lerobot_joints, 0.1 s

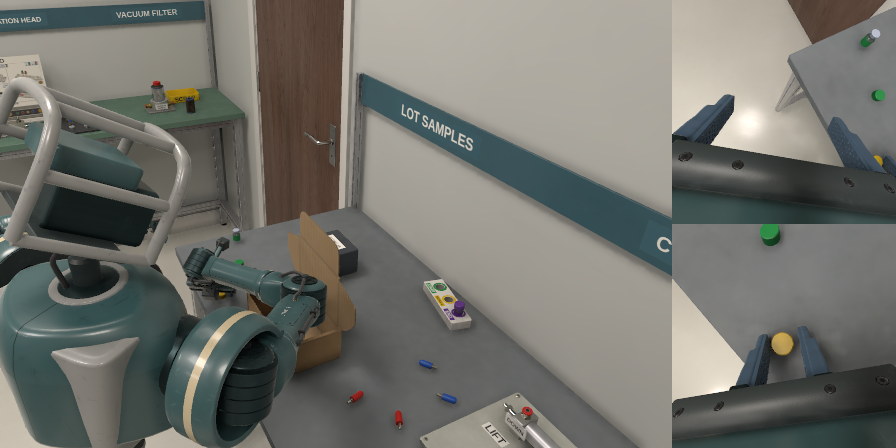R joints 73 -9 -95 72 -140 67 71, 511 176 16, 56 22 -80, 36 -93 0, 33. L joints 35 74 -32 117 -127 76 50, 492 403 129, 57 15 -81, 25 -97 0, 110. Torso joints 403. Base. Camera -370 -568 864, 78 38 -50, 45 -89 2
{"right_j1.pos": 72.7, "right_j2.pos": -9.0, "right_j3.pos": -95.2, "right_j4.pos": 72.0, "right_j5.pos": -140.4, "right_j6.pos": 67.3, "right_j7.pos": 71.0, "right_grip.pos": 30, "left_j1.pos": 35.5, "left_j2.pos": 74.1, "left_j3.pos": -31.9, "left_j4.pos": 116.5, "left_j5.pos": -126.7, "left_j6.pos": 76.2, "left_j7.pos": 50.3, "left_grip.pos": 100, "t1.pos": 402.6, "forward.pos": 0.0, "left.pos": 0.0, "turn_left.pos": 0.0}

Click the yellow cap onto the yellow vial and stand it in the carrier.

{"right_j1.pos": 72.6, "right_j2.pos": -8.9, "right_j3.pos": -95.2, "right_j4.pos": 72.0, "right_j5.pos": -140.4, "right_j6.pos": 66.6, "right_j7.pos": 70.8, "right_grip.pos": 0, "left_j1.pos": 35.5, "left_j2.pos": 74.0, "left_j3.pos": -31.9, "left_j4.pos": 116.5, "left_j5.pos": -126.7, "left_j6.pos": 76.2, "left_j7.pos": 50.3, "left_grip.pos": 100, "t1.pos": 402.4, "forward.pos": 0.0, "left.pos": -0.1, "turn_left.pos": 0.0}
